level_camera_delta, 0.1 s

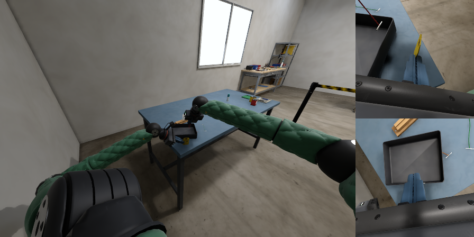R 79 414 698, -20 84 50, 98 13 18, 0. L 28 505 607, 80 56 20, 10 20 -98, 1. Camera 550, 0 48 88, 100 0 0

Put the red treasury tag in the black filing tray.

R501510534510500492500 L500500500500500500499
